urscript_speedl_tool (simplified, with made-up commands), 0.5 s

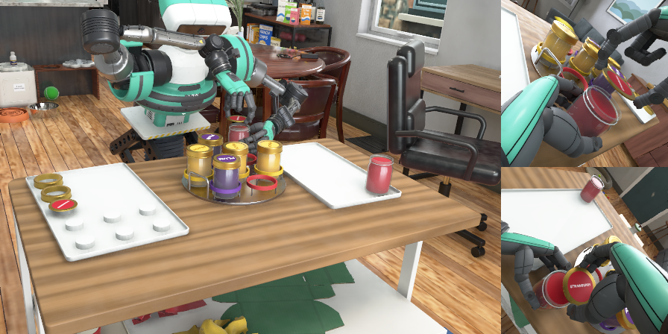R -11 448 1517, 0 100 -1, 80 -1 -60, 60, tips 15 9 124, 24 84 125, 6 85 125, -10 40 64, -22 39 58. L -4 528 1535, -91 25 -32, -33 3 95, 59, tips 16 -9 124, 21 -83 126, 4 -84 125, -13 -84 122, -27 -80 109. Base. Camera 580, 2 37 93, 100 -6 0

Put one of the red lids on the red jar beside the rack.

right: speedl(in_tool([0.026, -0.006, 0.002, 0.00, -0.01, -0.04]), a=5)
right: rq_move(101)
right: set_thumb([0.000, 0.000, 0.000])
right: set_index([0.000, 0.000, 0.000])
right: set_middle([0.000, 0.000, 0.000])
right: set_ring([0.000, 0.000, 0.000])
right: set_little([0.000, 0.000, 0.000])
left: speedl(in_tool([0.000, 0.000, 0.000, 0.00, 0.00, 0.00]), a=5)
left: rq_move(137)
left: set_thumb([-0.002, 0.000, 0.000])
left: set_index([0.000, 0.000, 0.000])
left: set_middle([0.000, 0.000, 0.000])
left: set_ring([0.002, 0.001, -0.001])
left: set_little([-0.002, -0.001, 0.000])
set_base([0.000, 0.000, 0.000])
